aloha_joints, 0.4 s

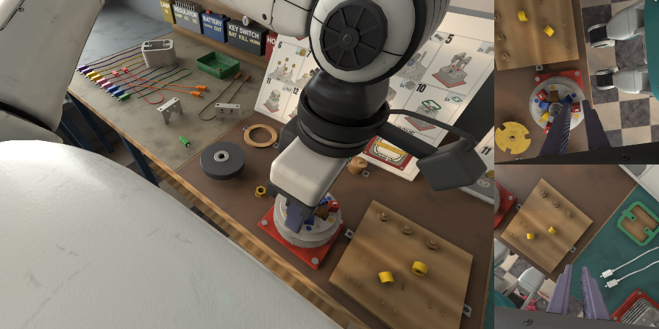R joints 121 52 -98 119 -66 95 -141, 362 -203 993, 0 0 -100, 48 -88 0, 16. L joints 116 30 -96 127 112 -83 2, 300 80 944, 0 0 -100, -100 3 0, 21. Torso joints 289. Base. Camera 130 47 1253, 50 39 -77, 61 -79 0
[2.026, 0.526, -1.677, 2.208, 1.961, -1.443, 0.039, 0.17, 2.107, 0.902, -1.709, 2.085, -1.145, 1.654, -2.463, 0.13, 0.289, 0.000, 0.000, 0.000]

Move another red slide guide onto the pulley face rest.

[2.025, 0.527, -1.677, 2.210, 1.960, -1.442, 0.040, 0.08, 2.107, 0.902, -1.709, 2.085, -1.145, 1.654, -2.463, 0.13, 0.289, 0.000, 0.000, 0.000]
